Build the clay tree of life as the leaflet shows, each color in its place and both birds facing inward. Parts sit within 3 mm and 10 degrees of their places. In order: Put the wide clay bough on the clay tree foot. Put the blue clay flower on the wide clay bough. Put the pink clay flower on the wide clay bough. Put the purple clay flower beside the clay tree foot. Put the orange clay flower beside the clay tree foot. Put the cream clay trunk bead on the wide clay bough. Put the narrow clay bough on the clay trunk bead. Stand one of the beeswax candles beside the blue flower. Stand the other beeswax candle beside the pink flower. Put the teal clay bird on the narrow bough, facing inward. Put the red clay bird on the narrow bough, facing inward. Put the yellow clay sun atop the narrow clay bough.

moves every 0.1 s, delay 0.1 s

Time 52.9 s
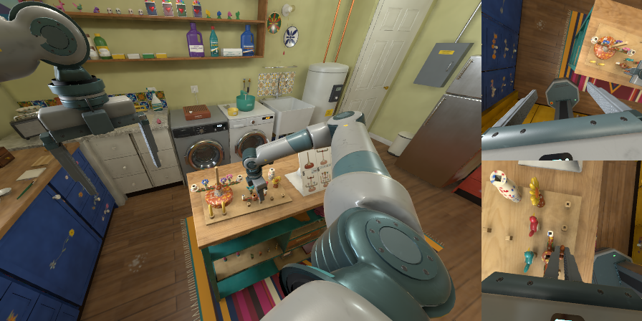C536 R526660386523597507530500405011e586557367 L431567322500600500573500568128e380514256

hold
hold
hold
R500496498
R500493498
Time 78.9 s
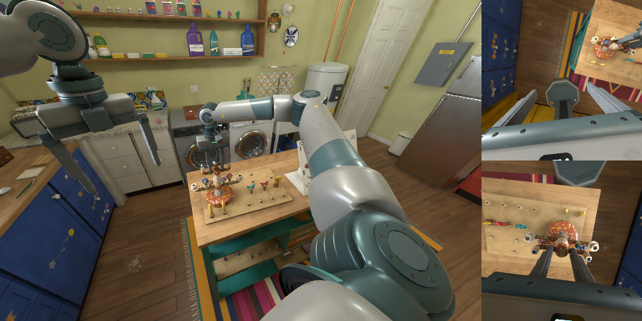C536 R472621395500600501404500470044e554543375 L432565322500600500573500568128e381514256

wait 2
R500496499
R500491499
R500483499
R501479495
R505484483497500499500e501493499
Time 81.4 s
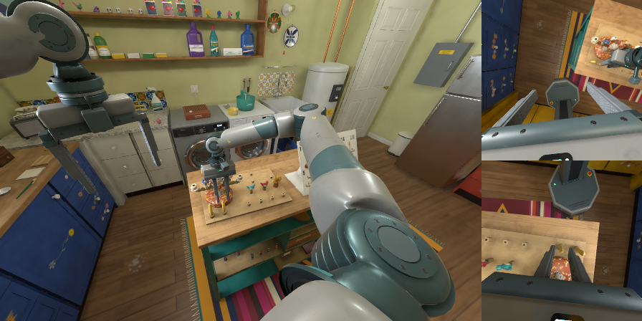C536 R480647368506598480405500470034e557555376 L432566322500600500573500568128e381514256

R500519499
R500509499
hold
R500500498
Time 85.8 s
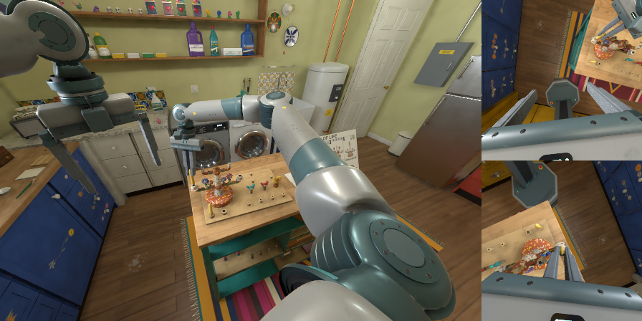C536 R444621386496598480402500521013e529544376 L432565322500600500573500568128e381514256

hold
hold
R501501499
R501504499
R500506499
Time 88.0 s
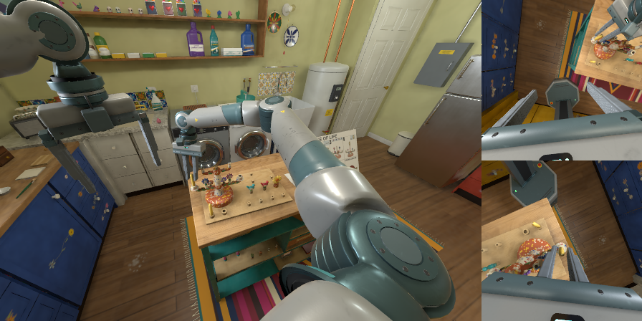C536 R444626386495598480402499521027e529547376 L432566322500600500573500568128e381514256

R500469496e497484498
R499473486
R500484474
R509505463
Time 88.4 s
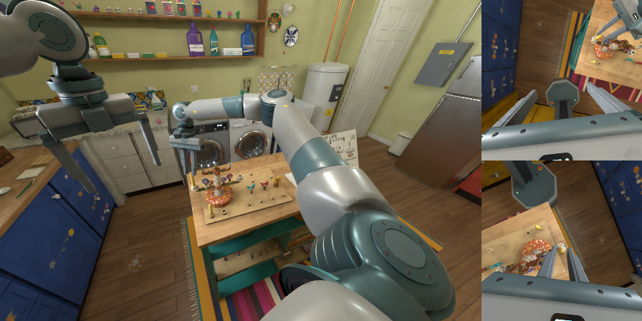C536 R444618382495598480402499521027e530542376 L432566322500600500573500568128e381514256

R521521457500500499505
R535532458
R543536464500500500503
R546537472499500500500
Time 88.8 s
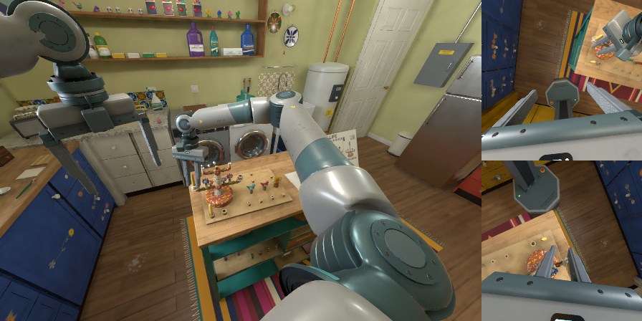C536 R454627369495598481402500521034e540545377 L432566322500600500573500568128e381514256

R543536478e534515500
R531531486
R518525491
R508515496
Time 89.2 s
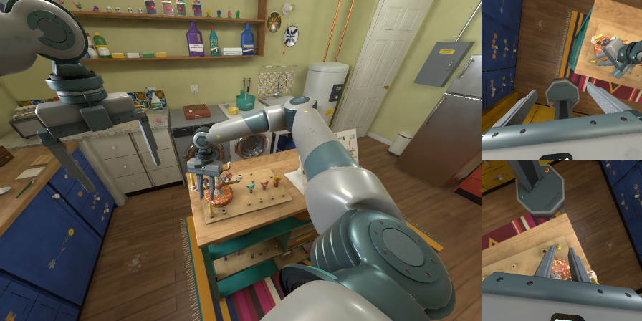C536 R465638364495598480402500521034e550548377 L431565322500600500573500568128e381513256

hold
R501502498
hold
hold
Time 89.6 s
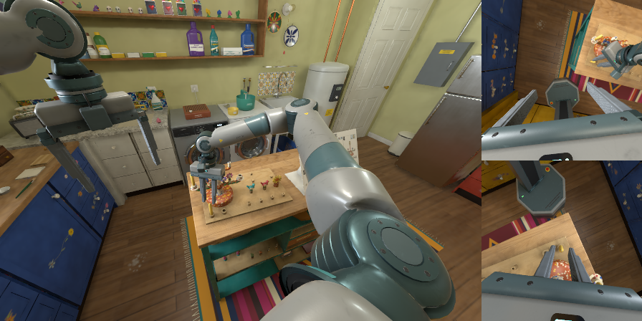C536 R466640364496598480402500521034e551550377 L432565322500600500573500568128e381513256

hold
hold
R500511499
R500524499
R500530498
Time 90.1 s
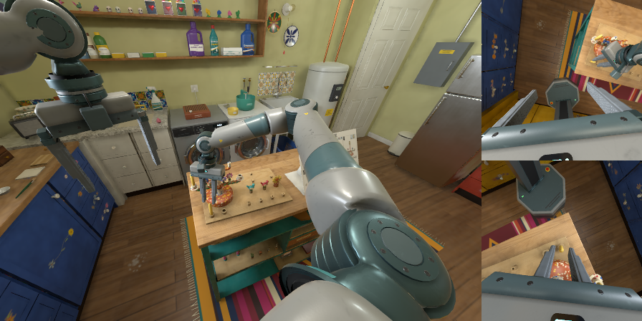C536 R466642364496598479402500521034e550551377 L432565322500600500573500568128e381513256

R500528499
R500518499501501500500
R500510499
hold
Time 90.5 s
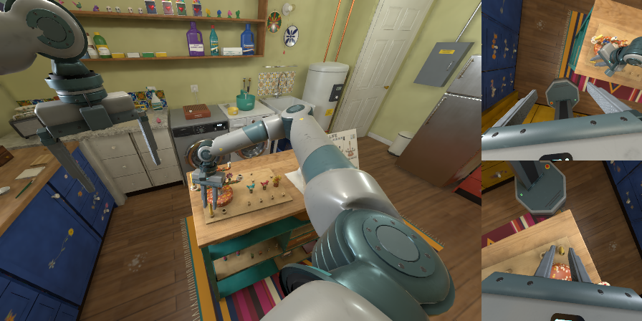C536 R466651364496598480402500522034e549555377 L432565322500600500573500568128e381513256

hold
hold
R501499498500500500489
hold
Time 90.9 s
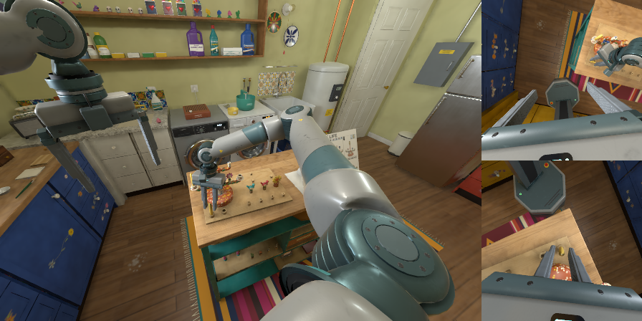C536 R466651364496598480402500522031e548555377 L432565322500600500573500568128e381513256

hold
hold
R500499499500500500486
hold
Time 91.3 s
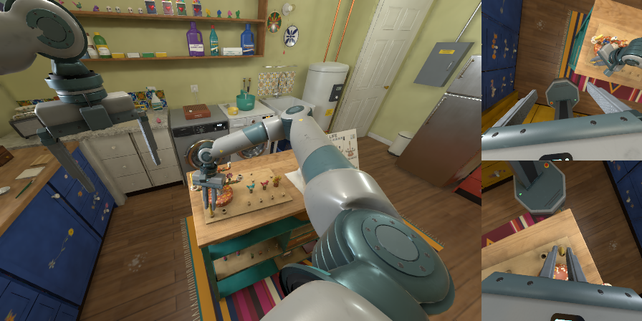C536 R466651364496598480402500522013e549555377 L432565322500600500573500568128e381513256

hold
hold
R500499498500500500495
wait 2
R500496498
R500493498
R500487499
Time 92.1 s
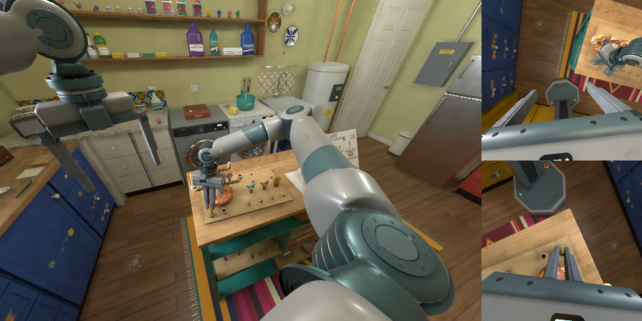C536 R466651364496598480402500522013e549555377 L432565322500600500573500568128e381513256

R501481500
R509475505
R520469511
R535466521500504500500e539484494
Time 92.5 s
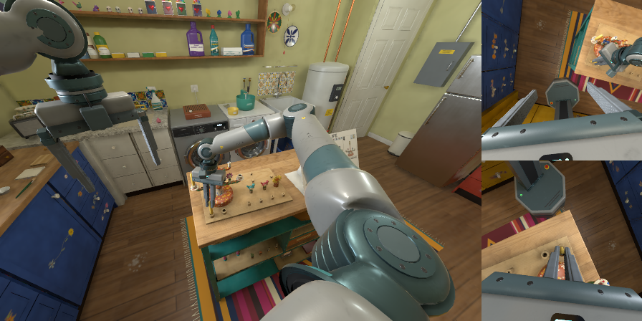C536 R468645365496598480402500522013e553552376 L432565322500600500573500568128e381513256

R546463530500509500500
R552462537500516500500
R552462541500522499500
R548462546500526499500
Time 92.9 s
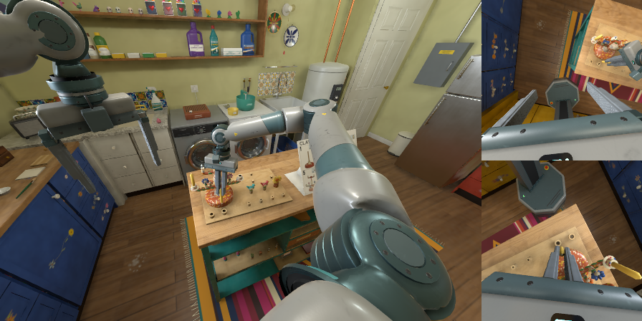C536 R482633376492598481406499534013e572548372 L432565322500600500573500568128e381514256

R542462550500526499500
R534464554500525499500
R525469554500522499500e508492496
R514484542
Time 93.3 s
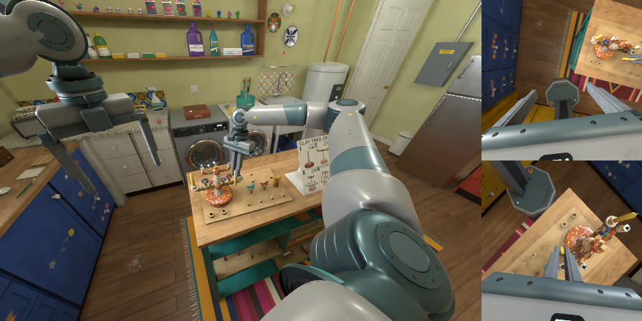C536 R496621393487598483420500560013e582547368 L431565322500600500573500568128e380514256

R505499528501507499500
R500506513
hold
hold
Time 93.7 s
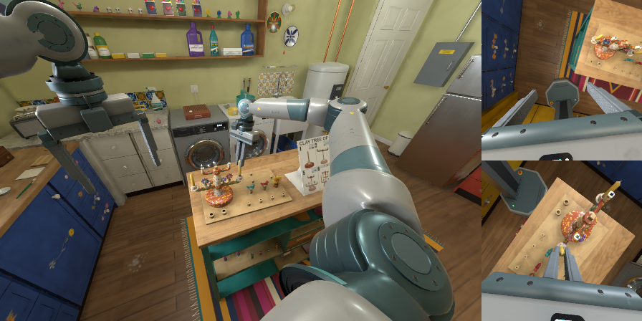C536 R498620403487598484426501567013e580546369 L431566322500600500573500568128e381514255

hold
hold
hold
R500499499
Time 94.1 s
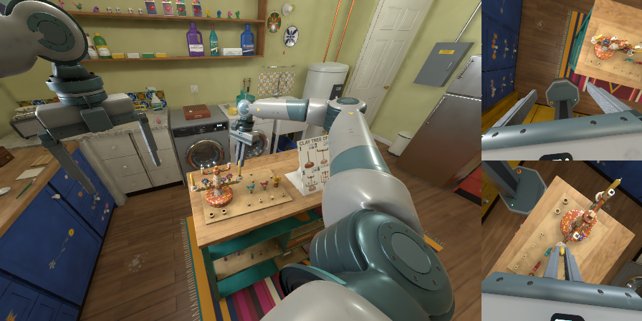C536 R498620403487598485426500567013e580547369 L431565322500600500573500568128e381514256

hold
hold
R500499498
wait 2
R500501498
R501504497
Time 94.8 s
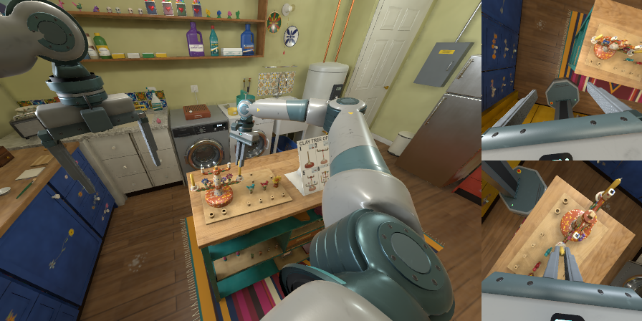C536 R498621403487598485426500567013e580547369 L431566322500600500573500568128e381514256

R501506497
R501507498501500500500
R500510499
R500512499501499500500
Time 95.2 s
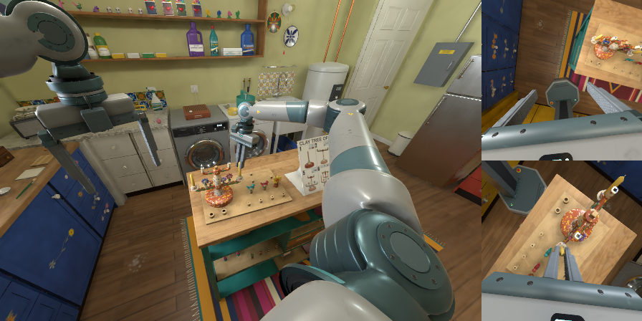C536 R499624403487598485426500567013e581548369 L431566322500600500573500568128e381514256

R499511499
R499508499
R500504499
hold
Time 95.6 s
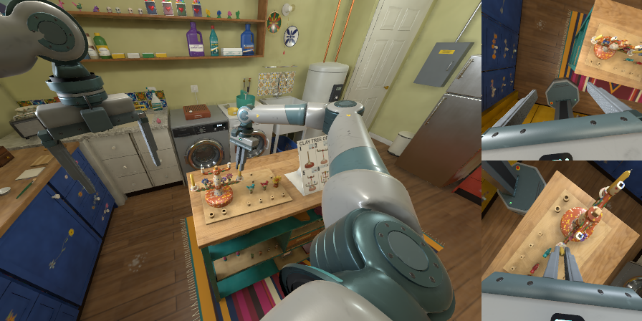C536 R498627403487598485425500567013e580549369 L431566322500600500573500568128e381514256

hold
R500499498500500500514
hold
hold
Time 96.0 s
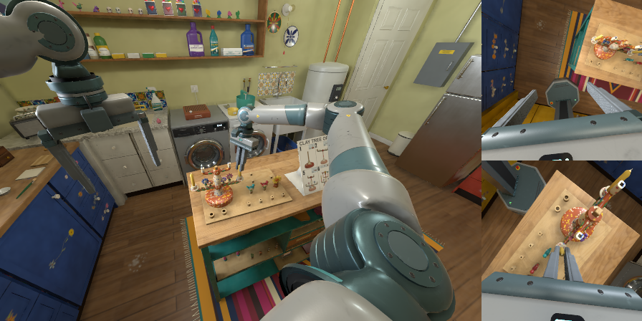C536 R499627403487598485425500567027e580549369 L431566322500600500573500568128e381514256

hold
hold
hold
R500493499
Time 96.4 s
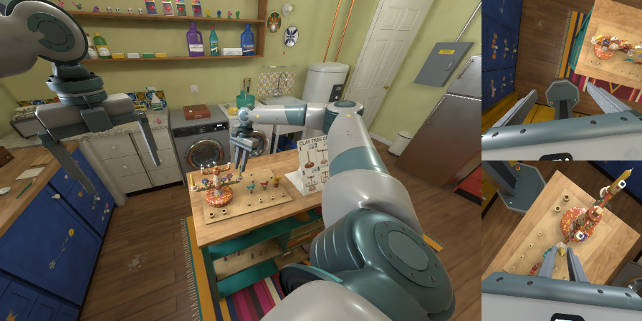C536 R498627403487598485425500567027e580549369 L431566322500600500573500568128e381514256

R500487499
R500476499
R501470499500501500500
R508473506500505500500
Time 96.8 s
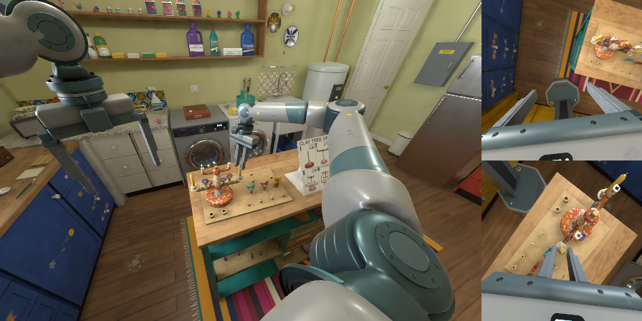C536 R498621403487598485426500567027e581547369 L431566322500600500573500568128e381514256

R516484512499510501500
R527506508499517501500
R534527500499523502508
R533544490499526502500
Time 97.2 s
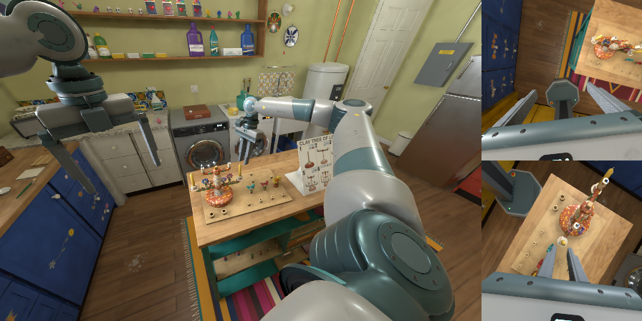C536 R506621406483598487438500578035e588549366 L431566322500600500573500568128e381514256

R526553484499527502503e531517484
R517554485499525502500
R509552488499521501500
R504542493500514501500
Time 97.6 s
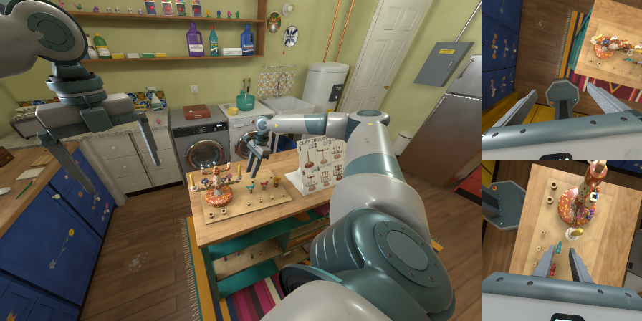C536 R513640402478597491464500593038e596555361 L431565322500600500573500568128e380514256

R502531496
R501517497
R501507498
hold
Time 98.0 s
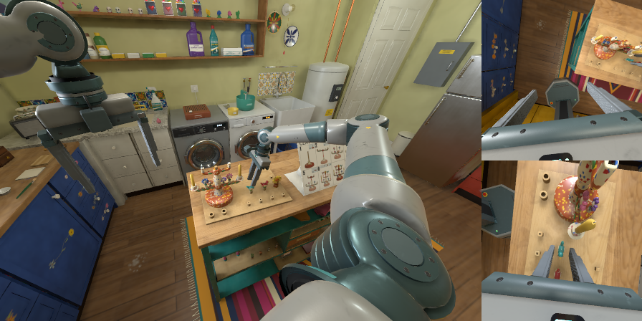C536 R513648401477597493470500595038e597556361 L431566322500600500573500568128e380514256

R500499498500500500500
hold
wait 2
R500511499
R499523498
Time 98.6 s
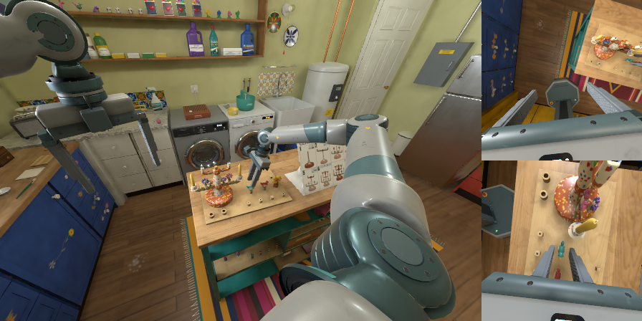C536 R513648401477597493470500595038e597557361 L431565322500600500573500568128e380514256

R499529498
R499527499
R500518499
R500509499
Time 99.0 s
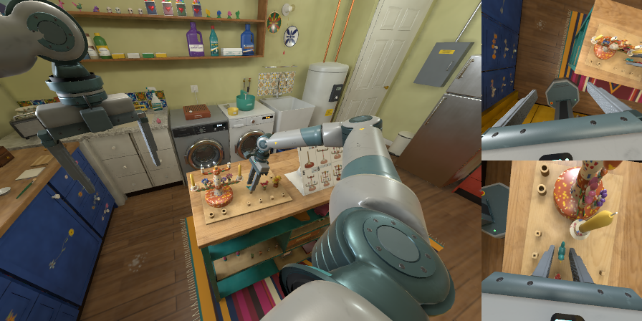C536 R513658401477597493470500595038e594559363 L431565322500600500573500568128e380514256

R500503498
hold
hold
R500498499500500500490
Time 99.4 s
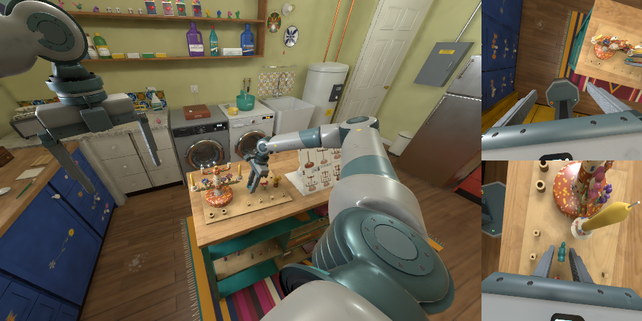C536 R513660401477597493470500595038e594559363 L431565322500600500573500568128e380514256

hold
hold
hold
R500499498500500500485
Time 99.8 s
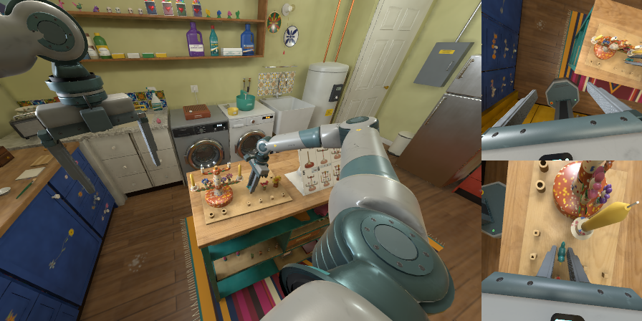C536 R513659401477597493469500595028e594559363 L431565322500600500573500568128e380514256

hold
hold
hold
R500499498500500500493
R500499498500500500504
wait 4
R500496498
R500493498
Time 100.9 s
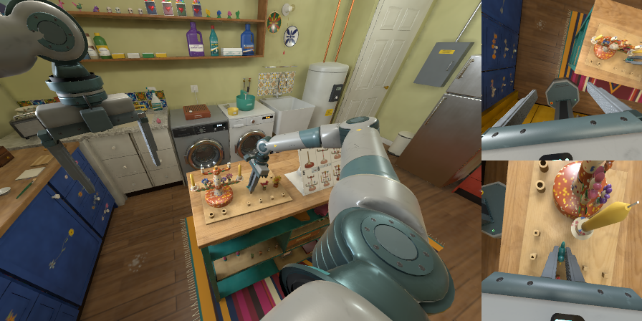C536 R513659401477597493470500595017e594559363 L431565322500600500573500568128e380514256

R500487498
R500481497
R498473490
R495464482e509492495
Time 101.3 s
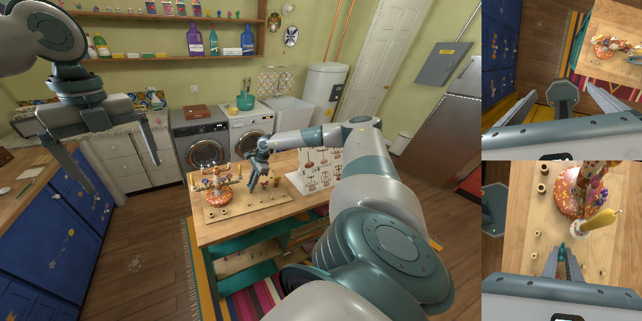C536 R513654400477597493469500595017e596558362 L431565322500600500573500568128e380514256

R489455472e508489495 Le502500503
R481448464
R471444463
R463443466
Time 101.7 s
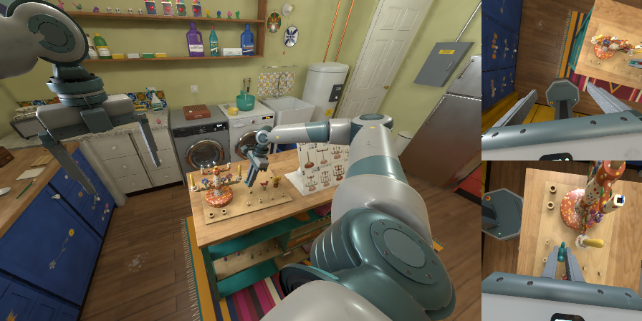C536 R507638390477597493470499595017e599555360 L431566322500600500573500568128e380514256

R454444473
R448447480499500500500e461476520
R443450488
R440452495
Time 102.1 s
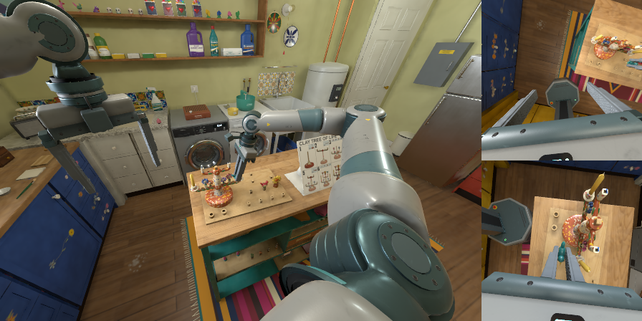C536 R491620383477597493470500595017e588548366 L431566322500600500573500568128e380514256

R437456501
R435461507
R435468512
R439475515
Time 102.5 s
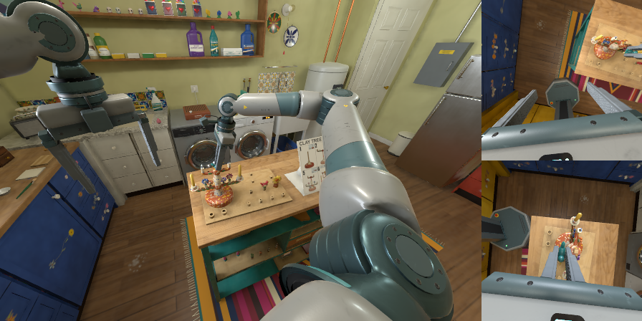C536 R469607386477597492470501595017e568539372 L431566322500600500573500568128e381514256

R453489513
R469500509501501501500e466496505
R485505505
hold
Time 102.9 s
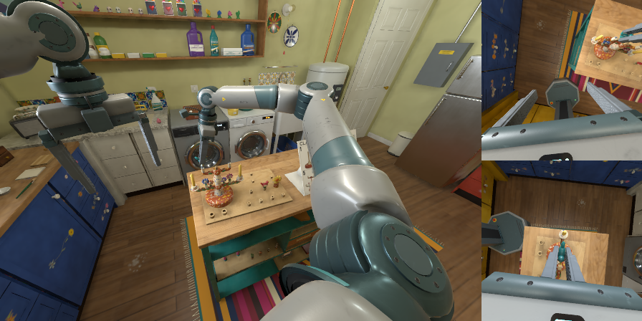C536 R457605390477597492470501595017e555537374 L432566322500600500573500568128e381513256

hold
hold
hold
hold
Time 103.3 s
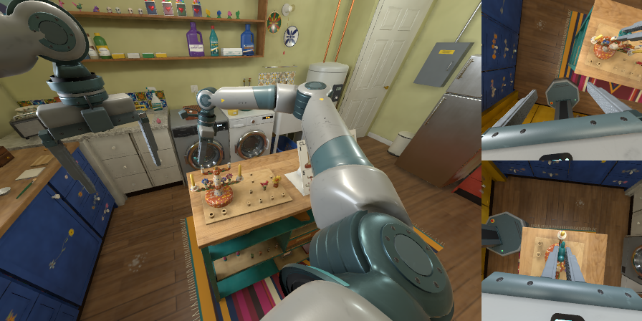C536 R456606390476597493470500596017e555537374 L432566322500600500573500568128e381513256

hold
hold
R501499498
hold
hold
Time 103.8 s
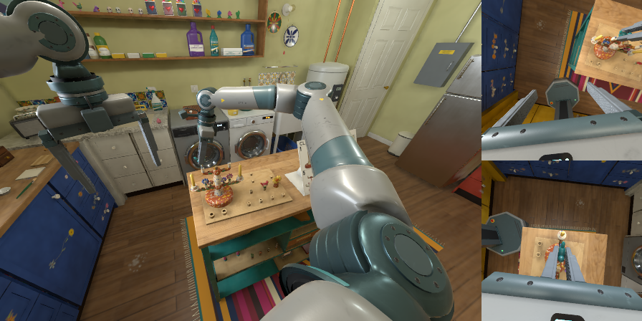C536 R456606390476597493470500596017e555537374 L432566322500600500573500568128e381514256

hold
R500502498500499499500
R500505498
R500507498
R500507498
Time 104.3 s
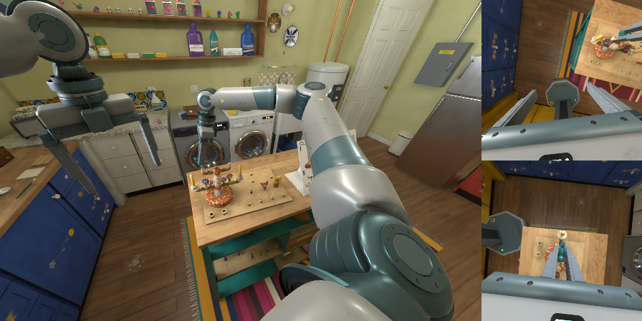C536 R456607390477597492470500595017e554537375 L432566322500600500573500568128e381514256

R499508497
R499509497
R500509498
R500507498
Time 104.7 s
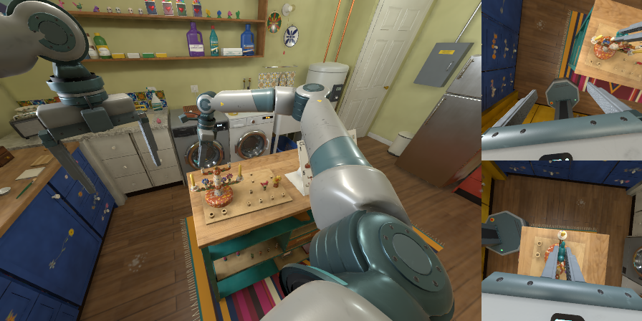C536 R456610390477597492470500595017e554539375 L432566322500600500573500568128e381514256

hold
R500501498501500500500
hold
hold
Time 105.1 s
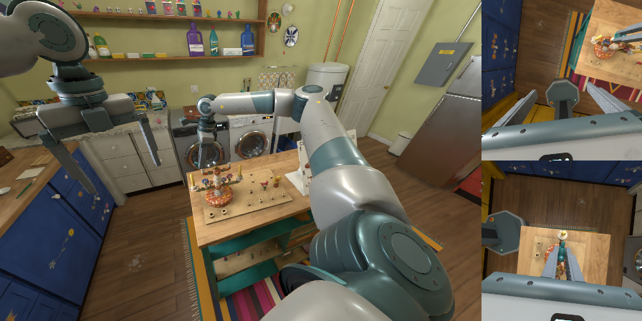C536 R456612390477597493470500595017e554539375 L432566322500600500573500568128e381513256

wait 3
R500499499
hold
hold
R500499499500500500516
hold
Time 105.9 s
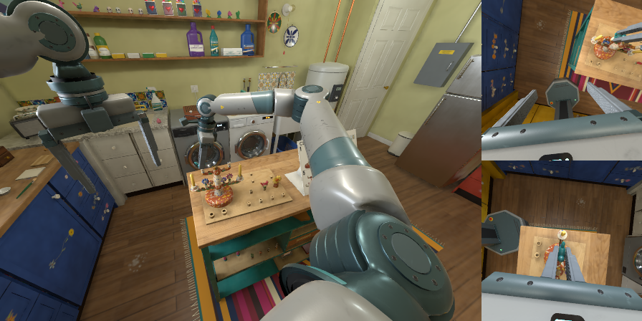C536 R456612390477597493470500595017e554539375 L432566322500600500573500568128e381514256

hold
R500499498
hold
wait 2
R500493498
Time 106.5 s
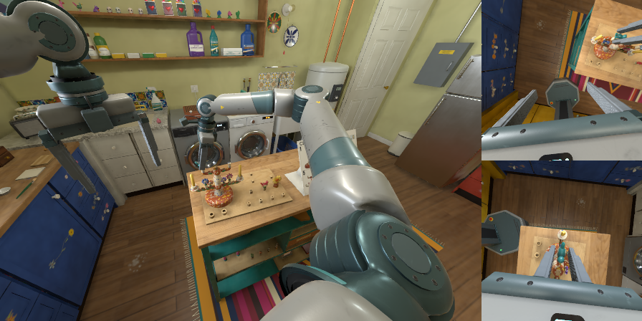C536 R456612390477597493470500595033e554539375 L432566322500600500573500568128e381513256

R500486498
R500476499
R502469498
R514471497
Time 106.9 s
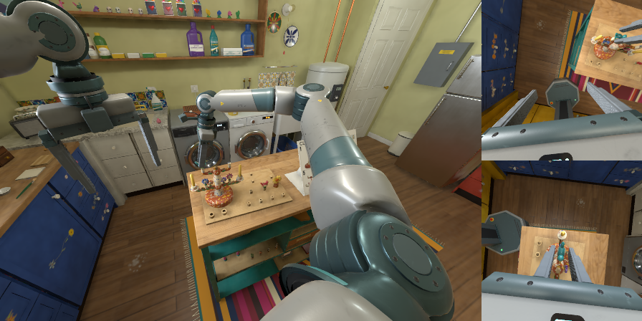C536 R456606390477597493470500595033e554537374 L432566322500600500573500568128e381513256

R530478496
R550491497
R563503498e555510489
R570513501e559516486
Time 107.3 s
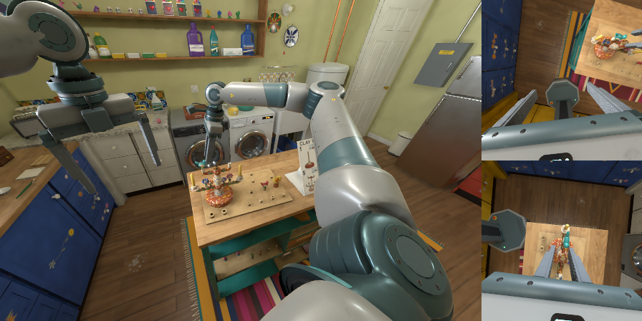C536 R470601390477597493470499595033e568537372 L432566322500600500573500568128e381514256

R570520504e559520483
R568525507e554524482
R566528510500500499503e551525480
R564532513e547525479
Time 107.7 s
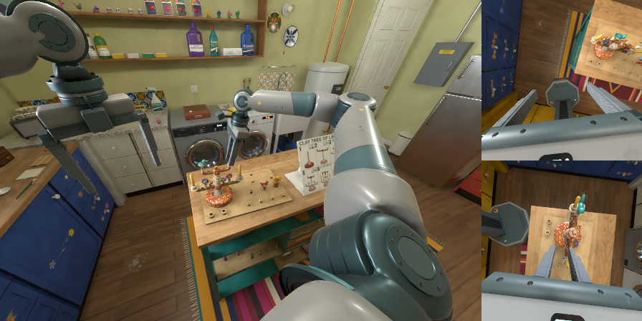C536 R493609392477597493470499595035e588545365 L431566322500600500573500568128e380514256

R563535515500500500503e541523479
R561537518
R558540519
R554544520
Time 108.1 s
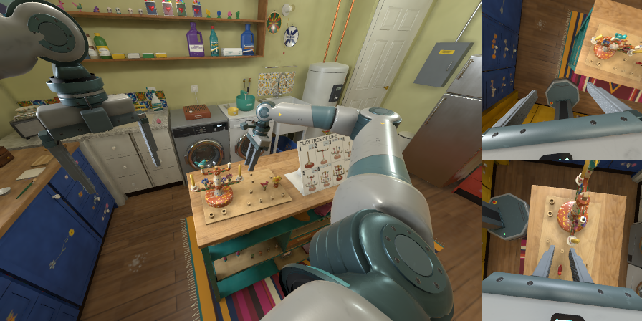C536 R514622398476597493470500595038e602553358 L431566322500600500573500568128e380514256

R550547521500500499500
R543549521
R535549518
R523543512
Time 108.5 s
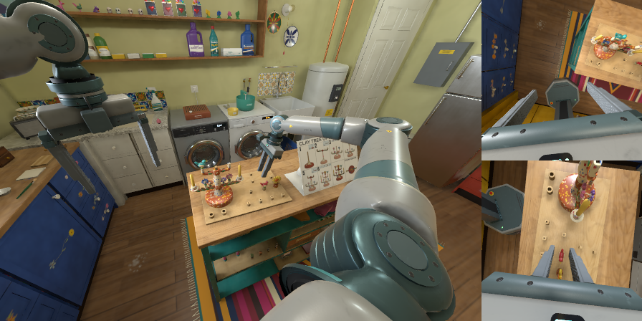C536 R529639406477597492469501595038e606557354 L431566322500600500573500568128e380514256

R513533506
R505519502
hold
hold
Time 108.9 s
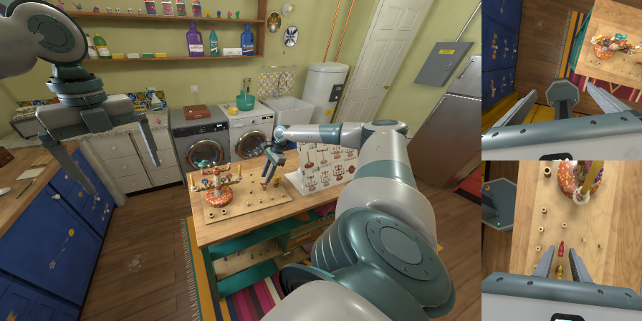C536 R532648408477597492469500595038e606558355 L431566322500600500573500568128e380514255

hold
R500499498
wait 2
R500511498
R499523498
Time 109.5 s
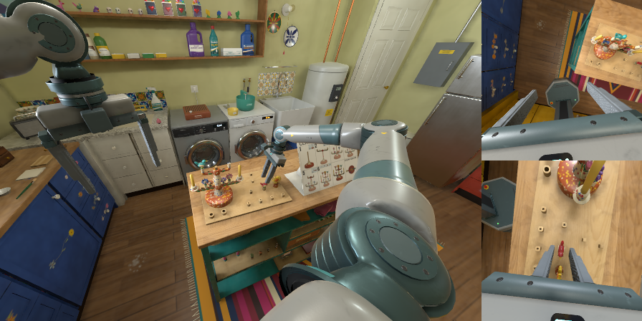C536 R532649408477597493470500595038e606558355 L431566322500600500573500568128e380514256

R499530498
R499527499
R500518499
R500509498
